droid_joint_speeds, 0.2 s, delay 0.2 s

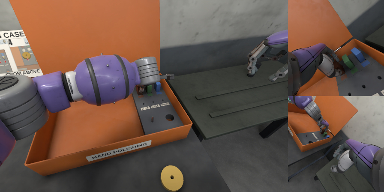R joints 148 97 -95 111 104 -77 -13, 415 -403 242, 0 0 -100, 88 48 0, 31, tips 15 24 125, 23 70 126, 6 69 125, -10 40 66. L joints 109 3 -93 77 31 -77 84, 630 -93 76, 22 4 -97, -98 -2 -22, 29, tips 16 -23 124, 25 -66 125, 6 -69 125, -10 -43 56. Torso joints 388. Base. Head -12 44. Camera 180 -17 452, 70 -15 -69, -21 -98 0

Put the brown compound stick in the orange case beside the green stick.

[0.00, 0.00, 0.00, 0.00, 0.00, 0.00, 0.00, 0.68, 0.000, 0.000, 0.000, 0.000, 0.000, 0.000, 0.000, 0.000, 0.000, 0.000, 0.000, 0.000, -0.01, 0.00, 0.00, 0.00, -0.01, 0.00, 0.00, 0.87, 0.000, 0.000, 0.000, 0.000, 0.000, 0.000, 0.000, 0.008, -0.004, 0.000, 0.000, 0.000, 0.000, 0.000, 0.000, 0.00, 0.00, 0.00]
